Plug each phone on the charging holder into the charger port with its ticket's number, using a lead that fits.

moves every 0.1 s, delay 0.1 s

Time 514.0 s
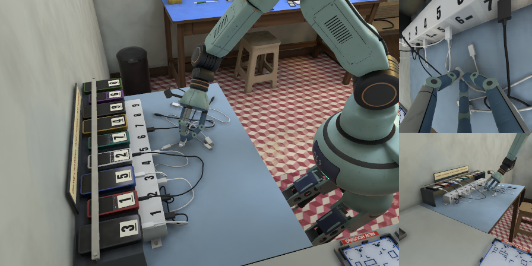C543 R484660423476576439528565570008t500478651i508500647m494499646e551547440

Rm513496493
hold
hold
Rt500519492m511497494
hold
Rt500519491
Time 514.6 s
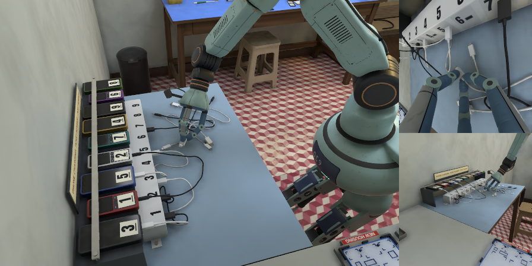C543 R484660423476576439528565570007t500480651i508501647m494500646e551547440

Rt500519490i490494494m511494493
Rt500518490i491493494m511492493
Ri491492494m507494496
hold
hold
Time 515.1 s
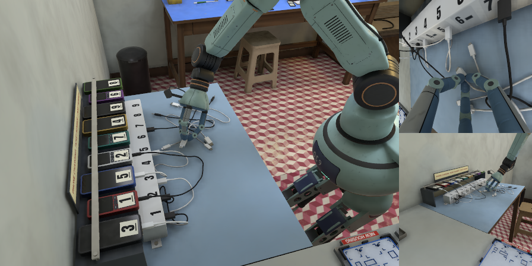C543 R484660423476576439528565570001t500491645i508504648m492503647e551547440

Rt500500502
Rt500502502
Rt500504501
Rt500504500i489495494m508497496
Rt500502499i495501498m504501499
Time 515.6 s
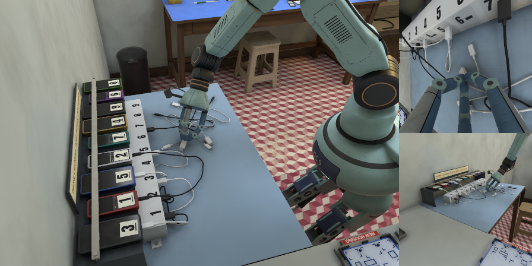C543 R484660423476576439528565570000t500493647i509501648m492501647e551547440

Rt500508495i487496493m512496493
Rt500514491i479491486m520491487
Rt500517489i474488481m525488482
Rt500513492i478490486m521491486
Rt500511494i481491488m519490488
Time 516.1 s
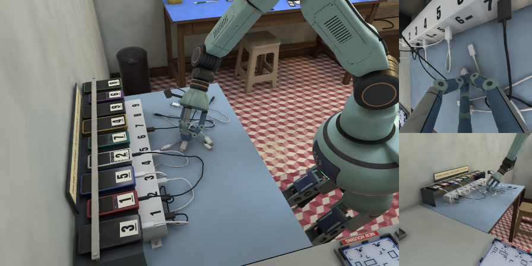C543 R484660423476576439528565570000t500497645i506502646m494502647e551547440

Rt500512493i480489486m520489486
Rt500513493i479488485m521488485
Rt500514491i477488483m523487483
Rt500509494i483491488m517490488
Rt500492501i498499498m502499498
hold
Ri497499497
Ri496499497m504499497
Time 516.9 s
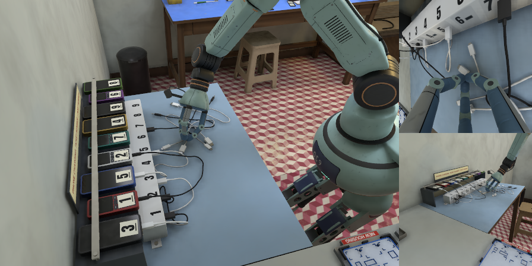C543 R484660423476576439528565570001t500490646i507503647m493503647e551547440

Ri496499497
Ri495499496m504499497
Rm504499497
Ri494498496m505498496
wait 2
R499489498506497496500t500493500i511508502m490508502
R498479496514493492500t500481500i521514502m479514502
R496481493521492489500t500477500i524516502m476515502
R495491492526494488500
